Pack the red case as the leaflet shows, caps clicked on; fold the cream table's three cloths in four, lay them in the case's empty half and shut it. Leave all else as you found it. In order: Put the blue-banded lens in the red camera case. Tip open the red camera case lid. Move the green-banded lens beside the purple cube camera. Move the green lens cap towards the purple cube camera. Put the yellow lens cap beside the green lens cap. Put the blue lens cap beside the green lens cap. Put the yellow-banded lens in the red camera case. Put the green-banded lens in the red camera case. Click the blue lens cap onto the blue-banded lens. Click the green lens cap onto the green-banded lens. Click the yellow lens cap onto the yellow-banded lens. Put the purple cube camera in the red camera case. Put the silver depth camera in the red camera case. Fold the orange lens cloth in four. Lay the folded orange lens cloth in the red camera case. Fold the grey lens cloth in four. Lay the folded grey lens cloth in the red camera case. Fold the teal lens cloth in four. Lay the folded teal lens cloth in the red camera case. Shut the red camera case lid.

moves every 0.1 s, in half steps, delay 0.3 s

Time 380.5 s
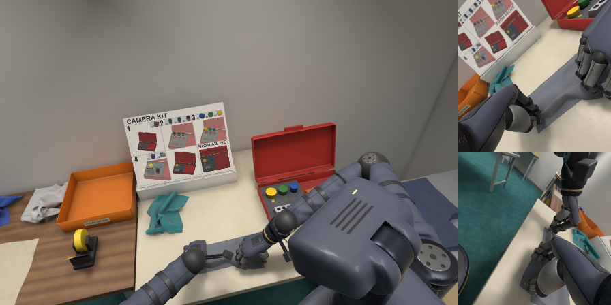C540 R505738383497600499401497486042t515518624i521575626m504576625r488576621l472578609e598658415 L462735385500600500514500401000t515463626i521449626m502451627r487453622l472451609e413678299

hold
Rt500504500i500497500r500494500l500494500
Rt501515498i500492499m500497500
Rt502525494i499487497m500494498
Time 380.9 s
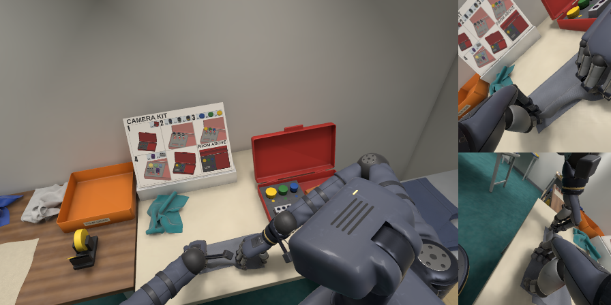C540 R504738383497600499401497486042t515518624i521575626m504576625r488576621l472578609e598659415 L462735385500600500514500401000t515463626i521449626m502451627r487453622l472451609e413678299

R500508500t502525494i499487497m500492499r500497500l500497500
R500506500t501514496m500493499r500496500l500496500
Rt499483504i501509502m500502502r500502500l500502500
R502506499t498480506i501511503m499502503r500502500l500502500
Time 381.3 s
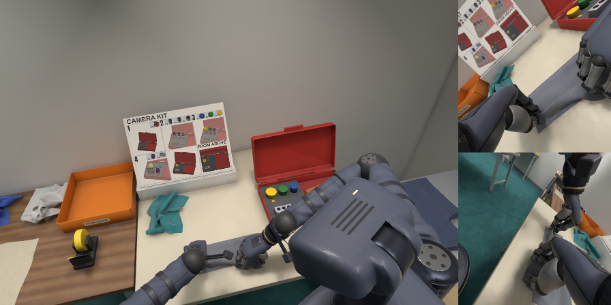C540 R504739383498600499401498486025t515530622i521568624m504573624r488571621l472573609e598659415 L462735385500600500514500401000t515463626i521449626m502451627r487453622l472451609e413678299

Rt499482505i501512503m499503503
Rt500494502i500504501r500497500l500496500
Rt500502500i500496499m500500499r500494500l500494500
R505508502t501510498i500490498m500498499
